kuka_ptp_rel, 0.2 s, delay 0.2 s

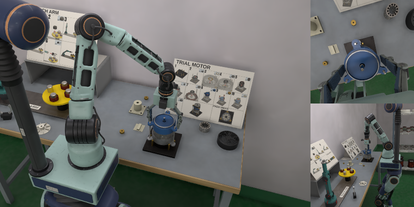R joints -19 30 -66 123 36 50 -70, 341 -232 133, 0 -1 -100, 1 -100 1, 122. Torso joints 385. Base. Camera -639 -455 1057, 75 21 -63, 29 -96 3

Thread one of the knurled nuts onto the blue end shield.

PTP_REL {A1 -4.23, A2 -2.67, A3 -4.46, A4 -2.20, A5 -4.12, A6 3.94, A7 3.57}
